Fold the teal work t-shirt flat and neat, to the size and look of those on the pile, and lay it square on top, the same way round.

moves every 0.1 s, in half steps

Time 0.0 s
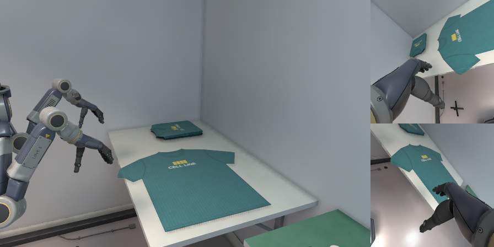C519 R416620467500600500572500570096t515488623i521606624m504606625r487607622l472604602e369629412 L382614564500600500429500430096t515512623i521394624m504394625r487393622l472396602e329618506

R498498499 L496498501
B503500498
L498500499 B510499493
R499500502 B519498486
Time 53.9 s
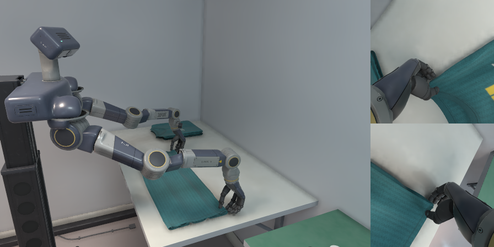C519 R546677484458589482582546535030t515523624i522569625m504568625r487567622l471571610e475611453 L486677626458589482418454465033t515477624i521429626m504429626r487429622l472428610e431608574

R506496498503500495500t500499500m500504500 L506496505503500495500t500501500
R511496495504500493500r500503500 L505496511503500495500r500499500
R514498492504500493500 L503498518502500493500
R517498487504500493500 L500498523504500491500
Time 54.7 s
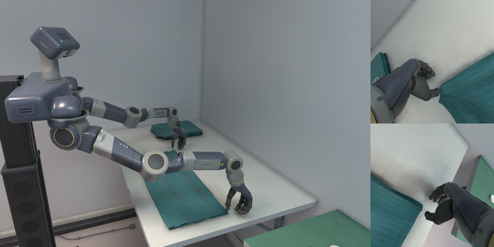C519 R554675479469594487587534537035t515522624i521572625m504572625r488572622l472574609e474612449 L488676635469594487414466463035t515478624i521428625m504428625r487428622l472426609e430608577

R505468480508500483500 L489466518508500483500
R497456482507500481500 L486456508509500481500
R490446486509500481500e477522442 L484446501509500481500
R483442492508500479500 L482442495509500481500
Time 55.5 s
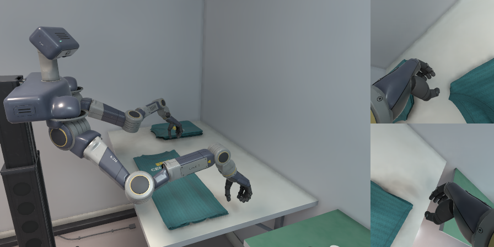C519 R553659475492600497592509539034t515522624i521572625m504571625r488572622l472574609e466621430 L485659637492600497408492461035t515478624i521428625m504428625r487428622l472426609e434609560

hold
hold
Le495508506
Le488522510
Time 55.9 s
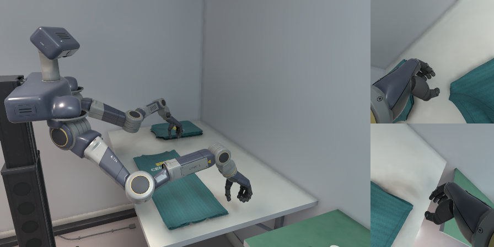C519 R553659476492600497592509539034t515522624i521572625m504571625r488572622l472574609e466620430 L485659637492600497408491461035t515478624i521428625m504428625r487428622l472426609e434609561

Le484532515
Le484532515
R493498506t500494500i500506500m500507500r500506500l500506500 Lt500506500i500494500m500494500r500494500l500494500e485528515
R484496517499504498500t500486500i500514500m500515500r500513500l501514500 L496498495499502498500t500514500i500485500m500485500r500487500l500485500
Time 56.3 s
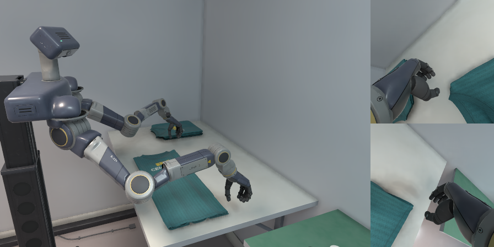C519 R552659476492600497592509539037t515521624i521573626m504573625r488573622l472576609e466621430 L485659637491600497408491461038t515480624i521427625m504427625r487426622l472424609e430616563

R470494527499506498500t500486500i500513500r500513500l501511500 L497496490499504498500t500513500r500487500e493512504
R462494536500506500500r500509500 L499494488499506498500m500492500
R460494543500508500500t500497500l500502500 L497494488499508498500
R458494548499508498500 L499494488499510498500
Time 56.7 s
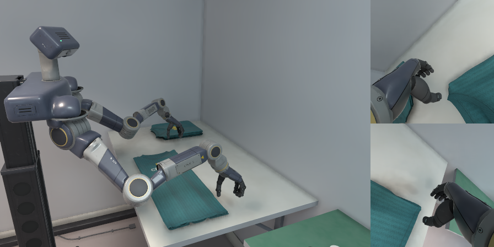C519 R545658484492600497594508534064t515507624i521586626m504586625r488587622l473588609e463624431 L485658635493600497406492465064t515492624i521414625m504414625r487414622l472411609e429618562

R454492551499508498500 L499494488499510498500r500499500
R449492554500510500500e498510513 L497492484499510498500
R446492557500510500500e501508516 L497492484499510498500
R446492557499510498500e500508523 L497492484499510498500
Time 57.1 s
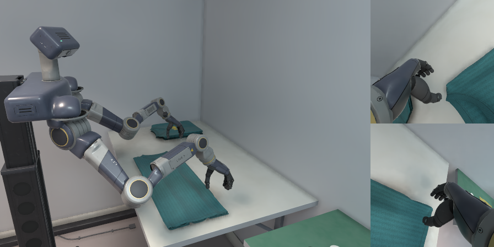C519 R535657495494600497596507527064t515507624i521586626m504586625r488587622l472589609e462627433 L485657632494600498404493473064t515493624i521413625m504413625r487413622l472411609e429619561

R445492562499510498500e502508529 L499492482499510498500
R442490565501512498500e506508534 L499492482499510498500
R440490565501512498500e507506538 L497490482499512498500
R440492565500512500500 L499490482501512498500
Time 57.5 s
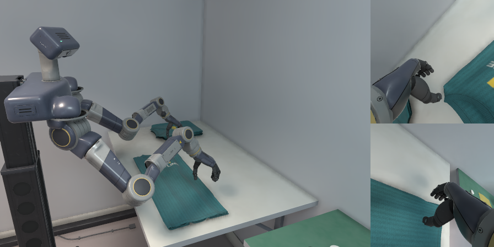C519 R524655508495600498598505519064t515507624i521586626m504586625r488587622l472589609e463629440 L485656628495600498402494480064t515493624i521413625m504413625r487413622l472411609e430619559

R438492566500510500500 L499490482501512498500
R438490566499510498500 L497492482499512498500
R440490565499512498500 L499490482499512498500
R440492565499512498500e510490557 L499490482499512498500
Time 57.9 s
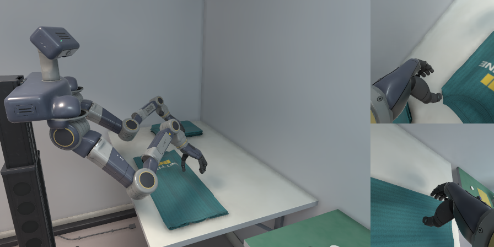C519 R509653524496600499599504509064t515507624i521586626m504586625r488587622l472589609e464630451 L485653624497600499401496490064t515493624i521413625m504413625r487413622l472411609e430619558

R442492565499512498500e508488558 L499490482499512498500
R443490562501510498500e503488562 L499490482499510498500
R444490560502510499500 L499492482499510498500
R446492557500510500500 L497492482499510498500
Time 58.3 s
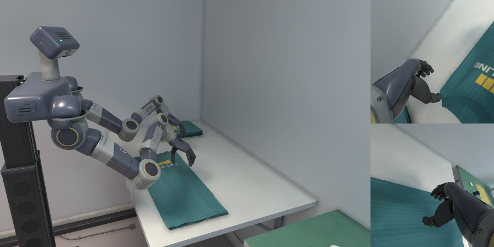C519 R497652538498600500600502501064t515507624i521586626m504586625r488587622l472589609e464627465 L486652620498600499400498499064t515493624i521413625m504413625r487413622l472411609e430619557

R447492555499510498500 L497492484499510498500
R450494552499510498500 L499492484499510498500
R454494549499508498500 L499492484502510499500
R459492545501508498500 L498492486502508499500
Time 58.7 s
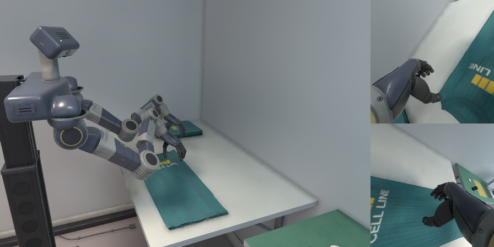C519 R486650550499600499600501493064t515507624i521586626m504586625r488587622l472589609e462625478 L486650617499600500400499506064t515493624i521413625m504413625r487413622l472411609e430619556

R462494540502508499500e491484546 L499494488499508498500
R466494535500506500500 L499494488499506498500
R472494527500504500500 L499494490500504500500
R485498513
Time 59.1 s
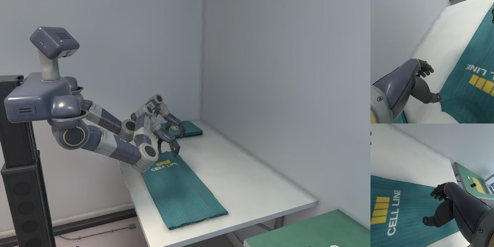C519 R479649558500600499599500488064t515507624i521586626m504586625r488587622l472589609e460622487 L486649615500600500401500511064t515493624i521413625m504413625r487413622l472411609e430620555

R494498502 L499498496500502500500
hold
hold
hold
hold
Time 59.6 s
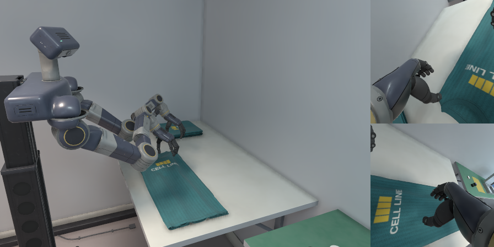C519 R478649559499600500599501488064t515507624i521586626m504586625r488587622l472589609e459622488 L486649614500600499401500512064t515493624i521413625m504413625r487413622l472411609e430620555

R501500496
L499498496
R501500498
hold
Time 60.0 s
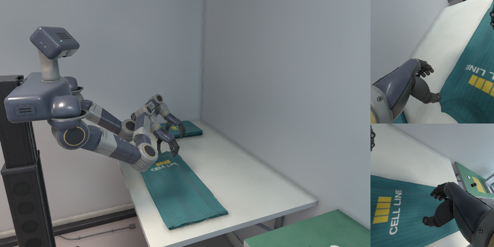C519 R479650559499600500599501488064t515507624i521586626m504586625r488587622l472589609e459622488 L486649614500600500401500512064t515493624i521413625m504413625r487413622l472411609e430620555

hold
hold
B499505493
B496516477
B493528460
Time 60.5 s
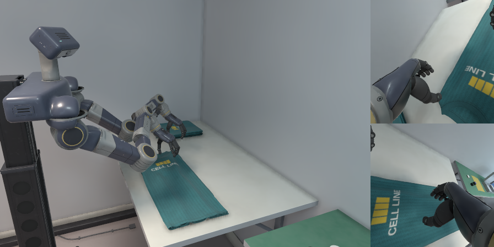C519 R480650557499600500599501485064t515507624i521586626m504586625r488587622l472589609e457622487 L488649612499600500401499515064t515493624i521413625m504413625r487413622l472411609e430620555

B491537449
L493498506 B491539446
B492534452
B494524465
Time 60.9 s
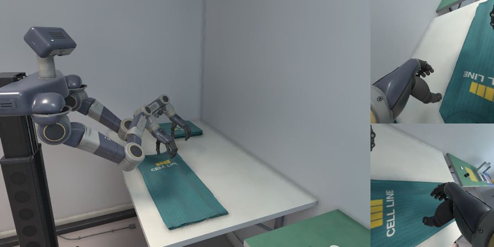C519 R478649554500600500596500472064t515507624i521586626m504586625r488587622l472589609e446622487 L494649607500600499404500528064t515493624i521413625m504413625r487413622l472411609e429620558

B498511484
B500502496
B500500499
B500501498
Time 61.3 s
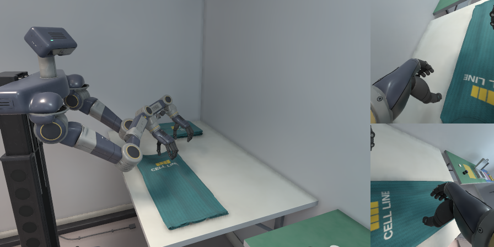C519 R479650551499600500594501467064t515507624i521586626m504586625r488587622l472589609e444622486 L497649604499600500406499533064t515493624i521413625m504413625r487413622l472411609e429619559

R492496502499500498500 B499503496
R495498504 B499504495
B499505493
B498506492
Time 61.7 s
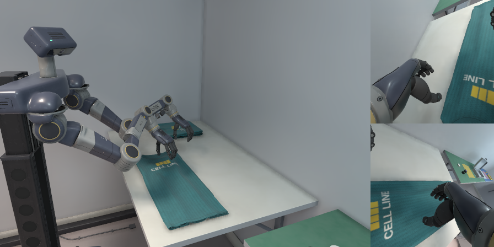C519 R478649552500600500594500466064t515507624i521586626m504586625r488587622l472589609e443622487 L498649604500600500406500534064t515493624i521413625m504413625r487413622l472411609e430620559

B498506491
B498507491
B498507490
B498508488
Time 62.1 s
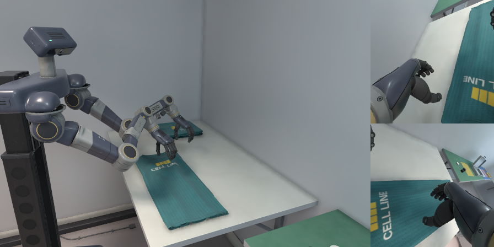C519 R478650550500600500593500463064t515507624i521586626m504586625r488587622l472589609e440622487 L499649603499600500407500537064t515493624i521413625m504413625r487413622l472411609e429620560

B498509487
B498509487
B497509487
B497510486
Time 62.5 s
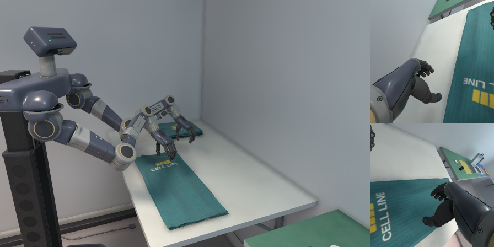C519 R478650549500600500591500459064t515507624i521586626m504586625r488587622l472589609e438622487 L501649600499600500409500541064t515493624i521413625m504413625r487413622l472411609e430619560

B497510486
B498510486
B498510485
B497510485
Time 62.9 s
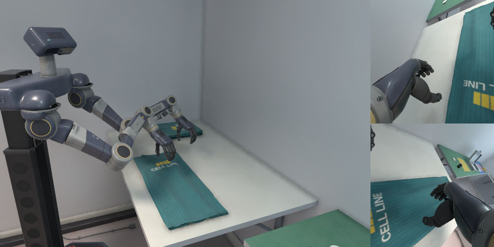C519 R477649548500600500589500455064t515507624i521586626m504586625r488587622l472589609e435622488 L503649598499600500411500545064t515493624i521413625m504413625r487413622l472411609e430619561

B497510486
B497510486
B498510486
B498510486
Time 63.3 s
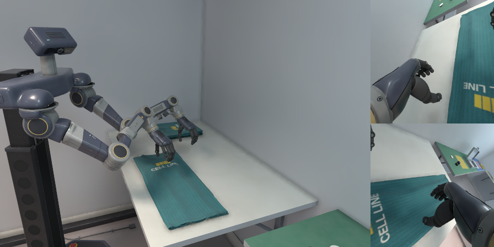C519 R476649547500600500587500451064t515507624i521586626m504586625r488587622l472589609e431622488 L504649596499600500413500549064t515493624i521413625m504413625r487413622l472411609e430620562

B498509487
B497509488
B497508489
B498507489
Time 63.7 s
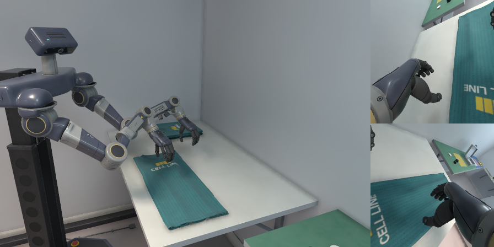C519 R476650546500600500585500448064t515507624i521586626m504586625r488587622l472589609e429622489 L505649594499600500415500552064t515493624i521413625m504413625r487413622l472411609e430620563

B499507490
B499506491
B498505492
B498505493
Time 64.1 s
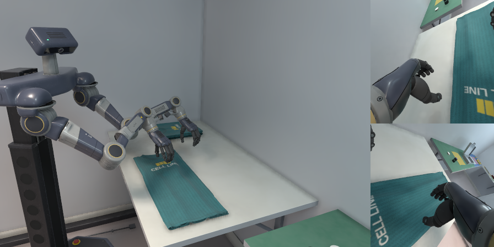C519 R476650545500600500584500445064t515507624i521586626m504586625r488587622l472589609e427622490 L507649592499600500416500554064t515493624i521413625m504413625r487413622l472411609e430619563

B499504495
B500503496
hold
B499501498
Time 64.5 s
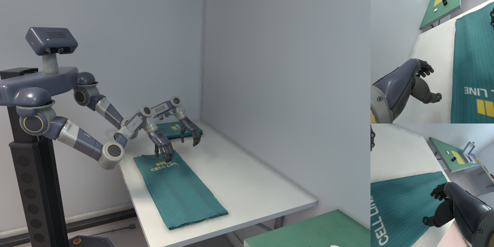C519 R476650545500600500583500444064t515507624i521586626m504586625r488587622l472589609e426622490 L507649591499600500417500556064t515493624i521413625m504413625r487413622l472411609e430619564

hold
hold
hold
hold
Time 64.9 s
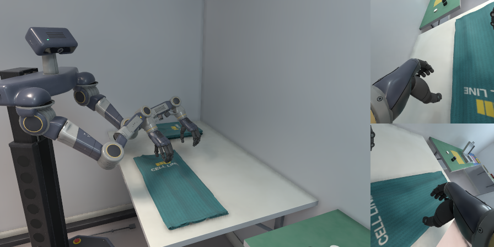C519 R475649544500600500583500444064t515507624i521586626m504586625r488587622l472589609e426622490 L507649591499600500417500556064t515493624i521413625m504413625r487413622l472411609e430619563

hold
hold
hold
hold
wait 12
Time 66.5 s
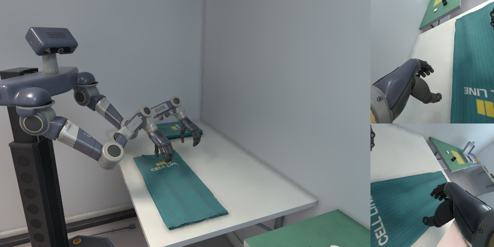C519 R475650544500600500583500444064t515507624i521586626m504586625r488587622l472589609e426622490 L507649591499600500417500556064t515493624i521413625m504413625r487413622l472411609e430620563

Le498512513
Le495526526
Le493530533
Le492528536
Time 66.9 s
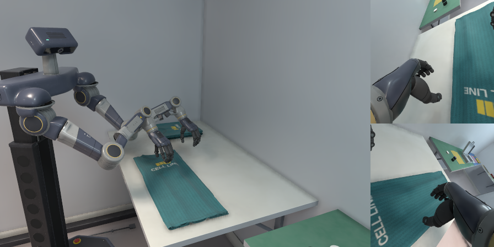C519 R475650544500600500583500444064t515507624i521586626m504586625r488587622l472589609e426622490 L507649591499600500417500556064t515493624i521413625m504413625r487413622l472411609e429624568

Le492526536
Le492526536
R494500495500502500500 L500500492500502500500
R491502492500506500500 L501502483500506500500e499504511
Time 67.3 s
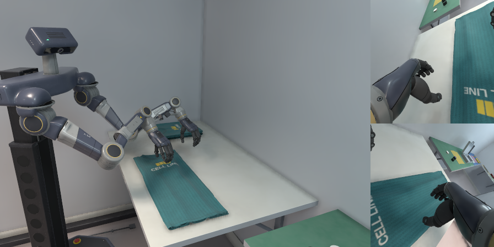C519 R475650544500600500583500444064t515507624i521586626m504586625r488587622l472589609e426622490 L507649590499600500417499556064t515493624i521413625m504413625r487413622l472411609e427629574

R488506487500510500500 L503504474499510498500
R485508485500512500500 L504508472499512498500
R483510486500514500500 L505510467500514500500
R483510486500516500500 L506510465500516500500
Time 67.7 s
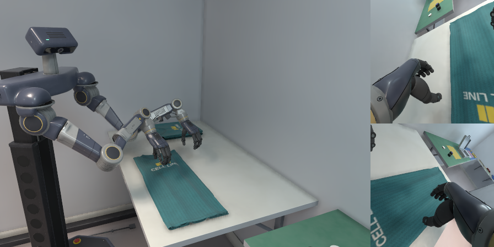C519 R473652541500600500577500437064t515507624i521586626m504586625r488587622l472589609e424624489 L508651584499600500423500563064t515493624i521413625m504413625r487413622l472411609e427629574

R483508492501514498500e511486487 L508512462500516500500
R480512489502516499500e536444467 L508514462499516498500
R481518478500520500500e532446468 L505516461499518498500
R485520475498520501500e513474482 L505518459500520500500
